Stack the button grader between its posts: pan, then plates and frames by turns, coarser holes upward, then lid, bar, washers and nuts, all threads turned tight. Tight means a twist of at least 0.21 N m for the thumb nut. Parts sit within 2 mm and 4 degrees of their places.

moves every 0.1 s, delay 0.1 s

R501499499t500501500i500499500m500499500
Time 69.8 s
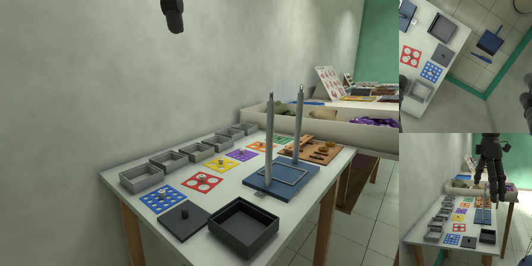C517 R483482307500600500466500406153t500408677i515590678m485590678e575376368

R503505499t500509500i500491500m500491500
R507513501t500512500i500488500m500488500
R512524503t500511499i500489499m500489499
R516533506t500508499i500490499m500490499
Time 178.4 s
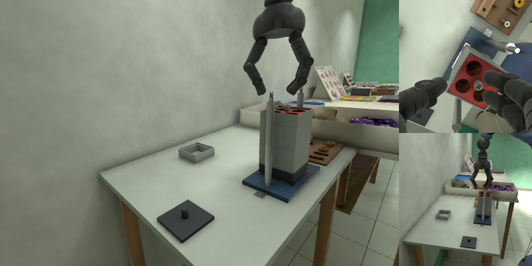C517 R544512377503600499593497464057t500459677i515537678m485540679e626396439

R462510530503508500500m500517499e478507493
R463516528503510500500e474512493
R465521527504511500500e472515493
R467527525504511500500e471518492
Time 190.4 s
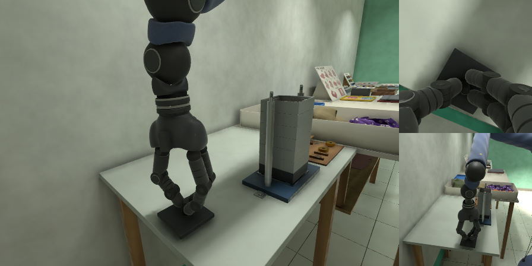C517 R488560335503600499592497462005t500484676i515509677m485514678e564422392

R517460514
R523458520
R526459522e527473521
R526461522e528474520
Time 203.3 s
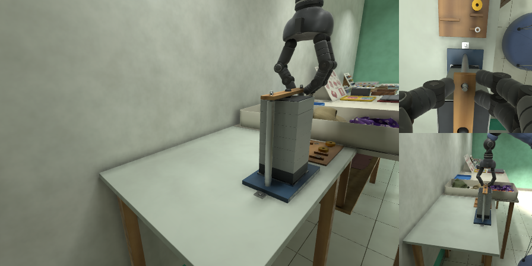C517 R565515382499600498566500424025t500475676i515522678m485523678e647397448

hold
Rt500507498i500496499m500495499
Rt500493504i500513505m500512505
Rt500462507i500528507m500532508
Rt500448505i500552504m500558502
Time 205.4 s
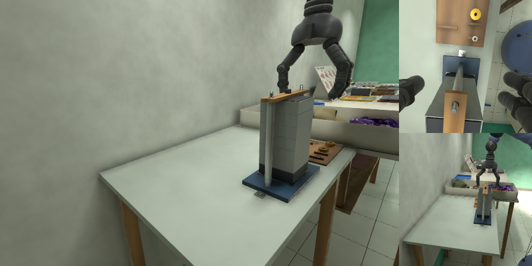C517 R572519385499600499571500430103t500433677i515559678m485556678e653401451

R521547505501489500500t500509500i500488495m500488491e506530512
R518547506501489500500t500509500i500488490m500487485e504529511
R518547507501489500500t500509500i500487484m500488485e505530511
R516545507500490500500t500510499i500488487m500489491e506530510
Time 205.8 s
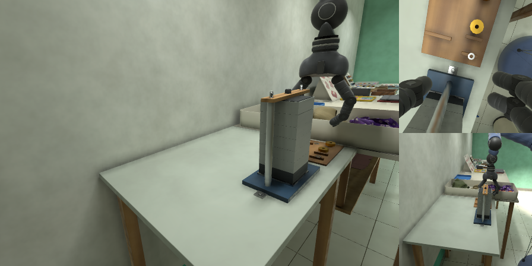C517 R581541388500600500582500442076t500443677i515543673m485539669e654413456

R514543506500492500500t500512491i500489492m500490496e504528508
R509536503501495500500t500512486i500490497m500490499e502526508
R505525501t500512484i500489499m500489499e502529507
R501514500t500511490i500489500m500495500e506524507
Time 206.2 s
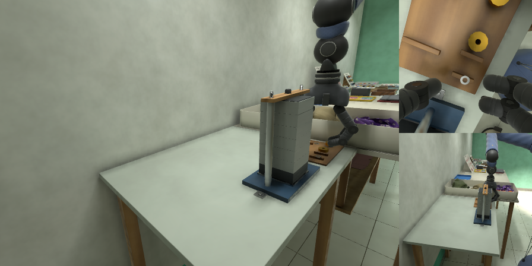C517 R587560391501600500588499453047t500458669i515529660m485526660e654424459

R501505499500500501500t500508495i500495500m500495500e507513504
Rt500506499i500496500
Rt500505500
Rt500505500
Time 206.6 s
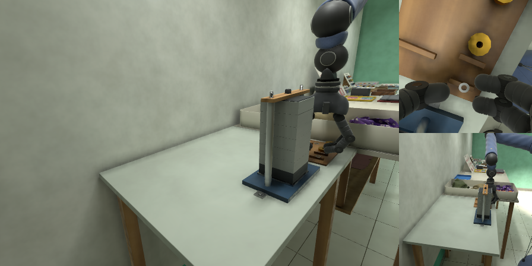C517 R587564392500600500588500453027t500470658i515520660m485519660e655430460

Rt500507500
Rt500506500
Rt500506500
Rt500501499i500498499m500498499
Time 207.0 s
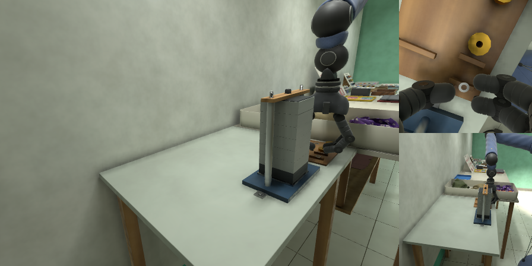C517 R587564392500600500588500453019t500477659i515518660m485518660e655430460

Rt500502500i500499500m500499500
R500500499t500502499i500498499m500498499
R500507499t500501500i500501500m500501500e503514503
R500513499500501500500e503524504
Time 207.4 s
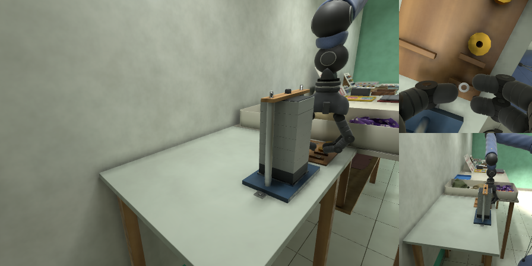C517 R587564392500600500588500453015t500480658i515517660m485517660e655430460

R500512500m500501501e505522504
R500507499e503515502
Re504509502
Rt500500501
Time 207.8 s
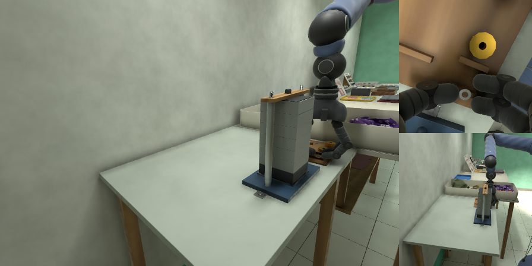C517 R587569392500600500588500453015t500481658i515518660m485518659e655437462

hold
hold
R501502499t500504501i500495500m500496501
hold
Rt500504501m500496501
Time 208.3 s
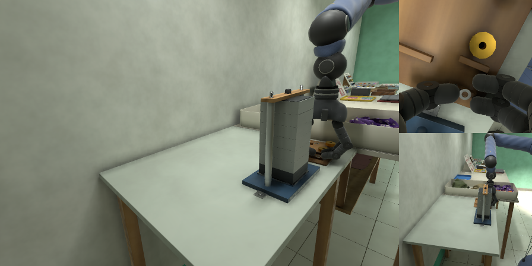C517 R587569392499600500588500453011t500482658i515516660m485516659e655438462

Rt500503501i500495500m500496501
Rt500498501m500501501
Ri500495500
Ri500495500
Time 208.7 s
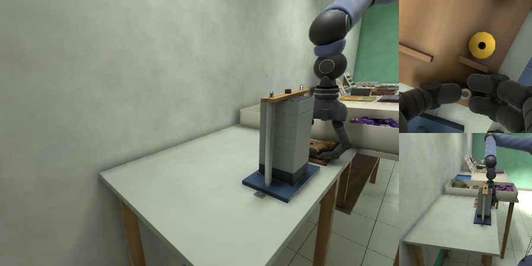C517 R587569392499600500588500453006t500484658i515511660m485515659e656438462

Rt500501500i500500499m500499500
Rt500502500i500500499m500498500
hold
Rt500502500
R501501499
R501500499
R501499499
hold
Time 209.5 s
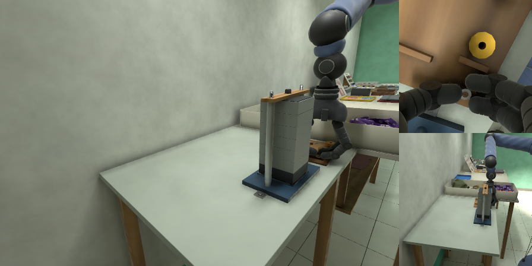C517 R587569392500600500588500453005t500484658i515509659m485515659e656438462

hold
R501496499
R501491499
R500484499t500502500m500496499
R498476499
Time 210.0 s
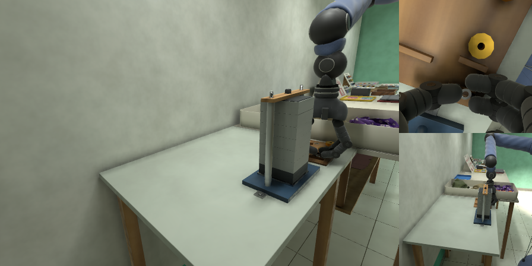C517 R587567392500600500588500453005t500485658i515509659m485515660e656438462

R495466500i500499500e507484498
R493457501t500503499
R491452502
R489451502i500499500
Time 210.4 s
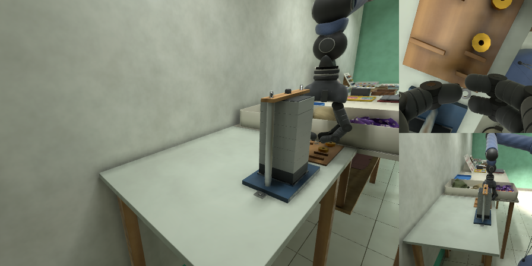C517 R585553392499600500588500453004t500485659i515508659m485514660e659431461

R488450502e503477495
R488450501e502475494
R488450499e501477494
R488452497e500479494
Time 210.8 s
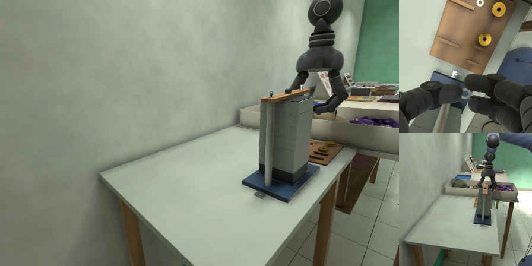C517 R580532394499600500588500452004t500485659i515507659m485515661e661421460

R486455496e494479492
R483462494e489479491
R485473493e489478490
R488483493e492478490
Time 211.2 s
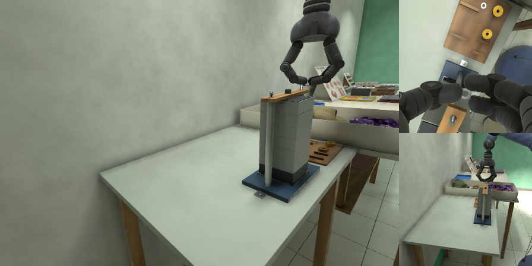C517 R574513392500600500588500452004t500485659i515507659m485515661e659410456

R494491496e497487494
hold
R501499499500500500500
hold
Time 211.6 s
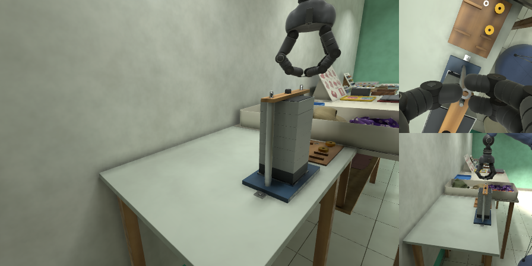C517 R570508391500600500588500452004t500485659i515507659m485515661e657403453

R500499497
R496501492e495493496
R491502487e488484491
R489502484e485488492
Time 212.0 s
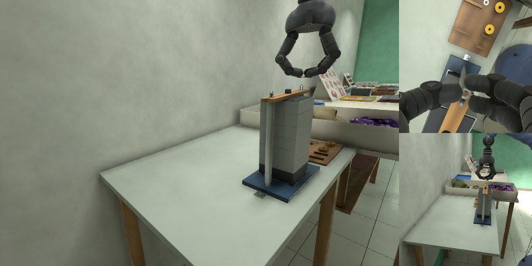C517 R569509390500600500588500452004t500485659i515507659m485515661e655401452

R490502485e486496495
R495503492
R499502497
R501502499
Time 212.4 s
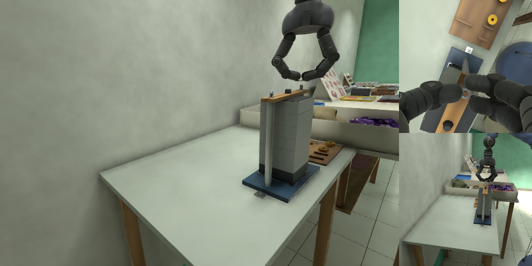C517 R565510384500600500588500452004t500485659i515507659m485515661e649397448

R501502499
R500502498
R500502498
R500502499
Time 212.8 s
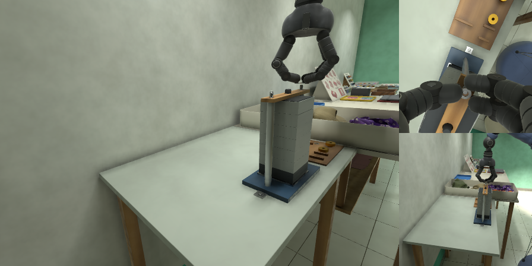C517 R565512384500600500588500452004t500485659i515507659m485515661e648398448

R501502499
hold
hold
hold
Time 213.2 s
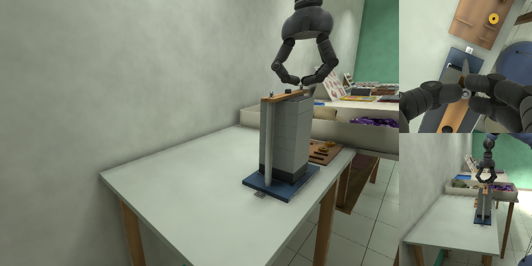C517 R565513384500600500588500452004t500485659i515507659m485515661e648399449

R500499498t500502499m500498499
R500500498t500501500m500499500
R501501499t500498500i500502500m500502500
R501501499t500497500i500503500m500503500
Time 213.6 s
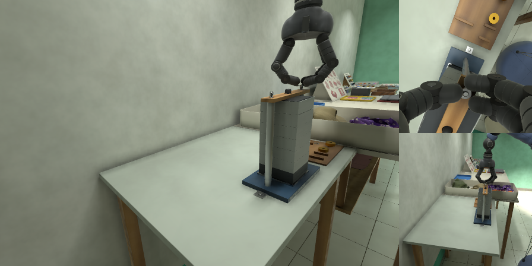C517 R565514384500600500588500452004t500485659i515507659m485515661e648399449

R501502499t500495500i500506500m500505500
R501502498t500495500i500511501m500505500
hold
hold
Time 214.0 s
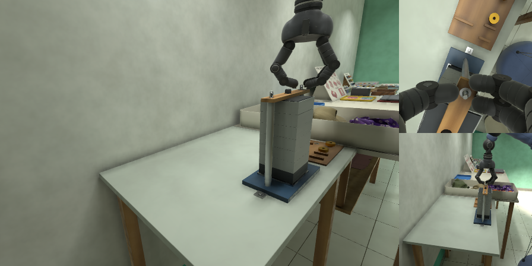C517 R566515384500600500588500452016t500480659i515515659m485520661e647400449

Rm500500499
hold
R500497499t500497500i500504500m500503500
R500489499t500491500i500509500m500508500
R501482499t500492500m500508500
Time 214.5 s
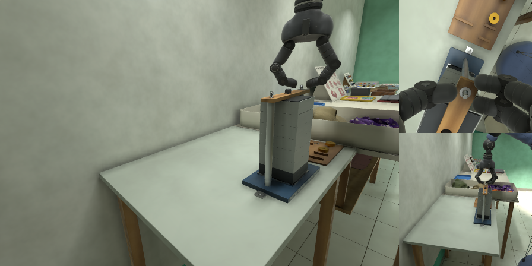C517 R565515384500600500588500452020t500478659i515520660m485521660e647400449

R507487502
R513499506500501500500e516504505
R521514511500505500500
R527526516500510500500
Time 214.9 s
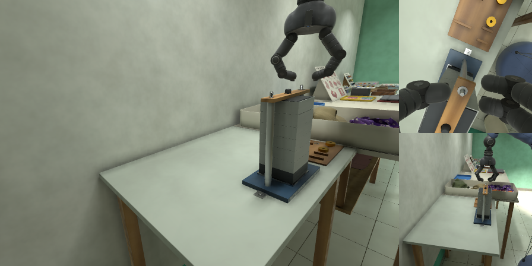C517 R568511386500600500588500452036t500470659i515528660m485528660e652399450

R531534519500514500500
R532537519501516500500e531533516
R532538518501517500500e532533514
R532537517500517500500e536536513
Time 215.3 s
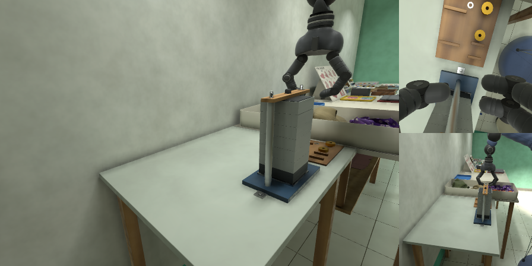C517 R581525395500600500576500435036t500470659i515528660m485528660e664411457

R533537518500517500500e538538511
R534537519501518499500e539536510
R533536519501518500500e539536506
R533536518500517500500
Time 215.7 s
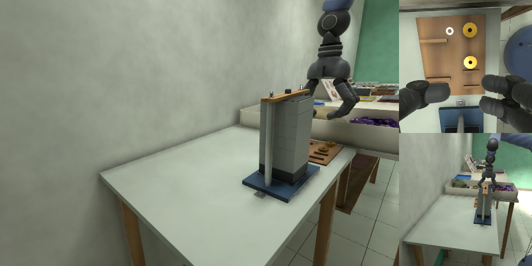C517 R597545406500600500553500416036t500470659i515528660m485529660e684430463

R532535517500514500500
R527533515501510500500
R518527509501505500500
R508519503e509517499
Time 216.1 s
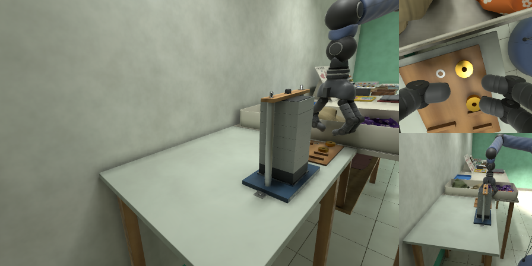C517 R608559413500600499537500407036t500470659i515528660m485529660e697442464

R502509500e505510500
Re505504500
hold
hold
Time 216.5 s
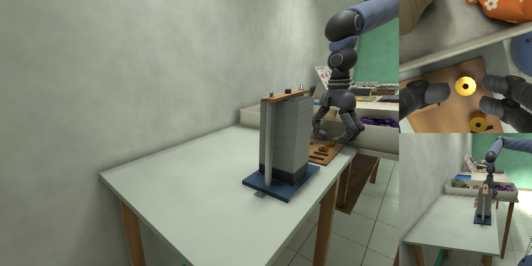C517 R610565414500600500536500407036t500470659i515528660m485529660e699446464

R501504499
R500508500e501508500
R500507499500499500500e502509500
R501506499e501509499
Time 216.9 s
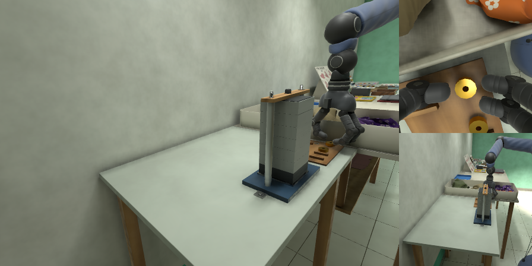C517 R610567415500600500536500407036t500470659i515528660m485529660e699447464

R501505499e502509499
R500505499e504506500
Re503505499
hold
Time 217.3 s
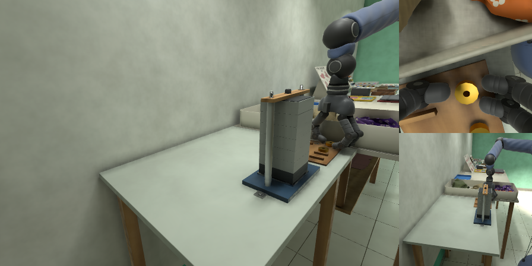C517 R610570415500600500537500407036t500470659i515528660m485529660e698449465

hold
hold
R501500498t500506500i500496500m500496500
Ri500495500m500495500
